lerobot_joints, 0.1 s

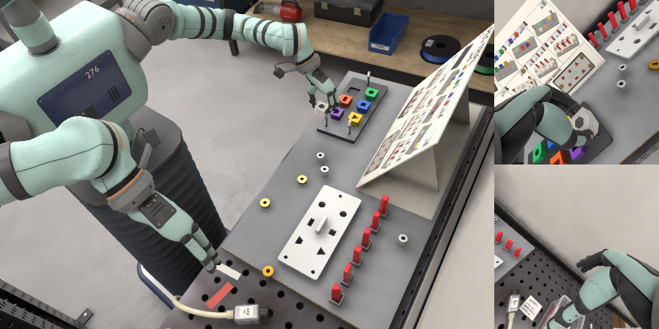R joints 114 57 -93 102 -122 80 -130, 525 -110 367, 0 0 -100, 100 0 0, 81, tips 13 -10 103, 18 89 104, 3 89 105. L joints -7 56 12 115 76 -84 43, 380 444 116, -6 -7 -100, -99 -9 6, 29, tips 13 -19 104, 18 -60 105, 3 -60 105. Torso joints 340. Base. Camera 823 -190 866, -51 38 -78, 75 64 -18
{"right_j1.pos": 114.1, "right_j2.pos": 57.4, "right_j3.pos": -93.1, "right_j4.pos": 102.3, "right_j5.pos": -122.1, "right_j6.pos": 79.9, "right_j7.pos": -129.6, "right_grip.pos": 100, "right_thumb_x.pos": 12.6, "right_thumb_y.pos": -10.3, "right_thumb_z.pos": 103.3, "right_index_x.pos": 17.8, "right_index_y.pos": 89.0, "right_index_z.pos": 104.3, "right_middle_x.pos": 3.4, "right_middle_y.pos": 89.5, "right_middle_z.pos": 105.3, "left_j1.pos": -7.4, "left_j2.pos": 55.6, "left_j3.pos": 12.2, "left_j4.pos": 114.8, "left_j5.pos": 76.2, "left_j6.pos": -84.5, "left_j7.pos": 43.5, "left_grip.pos": 36, "left_thumb_x.pos": 13.2, "left_thumb_y.pos": -18.7, "left_thumb_z.pos": 104.4, "left_index_x.pos": 17.6, "left_index_y.pos": -60.0, "left_index_z.pos": 105.3, "left_middle_x.pos": 3.0, "left_middle_y.pos": -60.4, "left_middle_z.pos": 105.0, "t1.pos": 339.7, "forward.pos": 0.0, "left.pos": 0.0, "turn_left.pos": 0.0}

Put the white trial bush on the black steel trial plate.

{"right_j1.pos": 114.1, "right_j2.pos": 57.3, "right_j3.pos": -93.1, "right_j4.pos": 102.2, "right_j5.pos": -122.1, "right_j6.pos": 79.9, "right_j7.pos": -129.6, "right_grip.pos": 100, "right_thumb_x.pos": 12.6, "right_thumb_y.pos": -10.2, "right_thumb_z.pos": 103.3, "right_index_x.pos": 17.8, "right_index_y.pos": 89.0, "right_index_z.pos": 104.3, "right_middle_x.pos": 3.4, "right_middle_y.pos": 89.4, "right_middle_z.pos": 105.3, "left_j1.pos": -8.5, "left_j2.pos": 57.6, "left_j3.pos": 16.1, "left_j4.pos": 106.4, "left_j5.pos": 81.1, "left_j6.pos": -81.0, "left_j7.pos": 33.8, "left_grip.pos": 18, "left_thumb_x.pos": 14.2, "left_thumb_y.pos": -35.8, "left_thumb_z.pos": 100.3, "left_index_x.pos": 17.7, "left_index_y.pos": -48.6, "left_index_z.pos": 102.6, "left_middle_x.pos": 3.3, "left_middle_y.pos": -55.2, "left_middle_z.pos": 104.0, "t1.pos": 339.6, "forward.pos": 0.0, "left.pos": 0.0, "turn_left.pos": 0.0}
